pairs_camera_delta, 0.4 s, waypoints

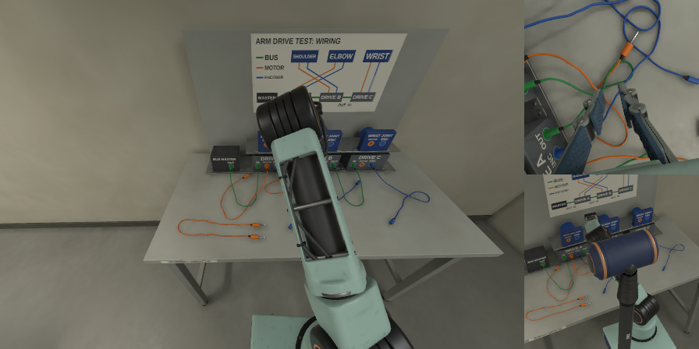R 168 7 805, 14 77 62, -8 63 -77, 24. Base. Camera 663, 0 -74 -67

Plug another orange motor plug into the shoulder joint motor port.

position x=+42 y=+40 z=-15 rotation rx=-2.0 ry=+34.5 rz=+19.7 | base forward=+0 left=+0 turn_left=+0.0
